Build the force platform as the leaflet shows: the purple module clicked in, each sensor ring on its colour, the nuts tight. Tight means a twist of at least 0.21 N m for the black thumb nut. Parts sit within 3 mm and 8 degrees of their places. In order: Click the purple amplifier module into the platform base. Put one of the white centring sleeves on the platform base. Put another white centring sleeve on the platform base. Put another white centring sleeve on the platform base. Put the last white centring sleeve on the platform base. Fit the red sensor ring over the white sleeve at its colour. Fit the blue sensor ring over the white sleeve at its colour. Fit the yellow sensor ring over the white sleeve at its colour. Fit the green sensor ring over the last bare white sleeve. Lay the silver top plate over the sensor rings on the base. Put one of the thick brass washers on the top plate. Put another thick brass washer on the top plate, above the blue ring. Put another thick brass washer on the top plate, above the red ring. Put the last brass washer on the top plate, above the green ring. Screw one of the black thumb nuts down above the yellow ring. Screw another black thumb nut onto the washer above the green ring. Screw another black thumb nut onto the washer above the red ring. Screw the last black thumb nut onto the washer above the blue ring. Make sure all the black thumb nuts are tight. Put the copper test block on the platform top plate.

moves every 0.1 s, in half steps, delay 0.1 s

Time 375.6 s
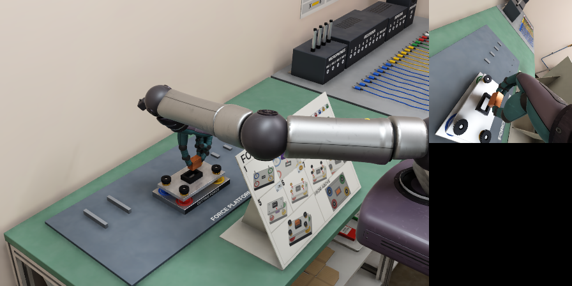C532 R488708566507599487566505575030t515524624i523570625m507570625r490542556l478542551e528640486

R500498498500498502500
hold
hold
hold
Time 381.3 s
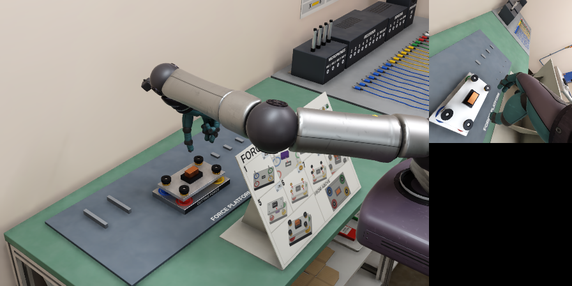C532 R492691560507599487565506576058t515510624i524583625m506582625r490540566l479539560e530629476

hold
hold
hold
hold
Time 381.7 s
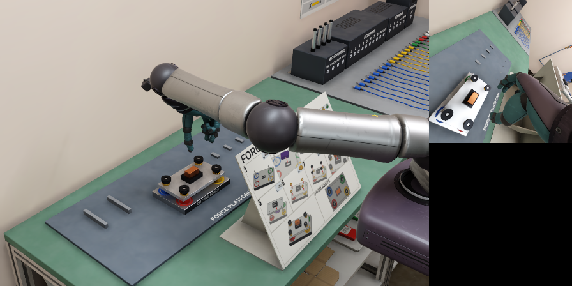C532 R492691560507599487565506576058t515510624i524583625m506582625r490540566l479539560e530629476

done
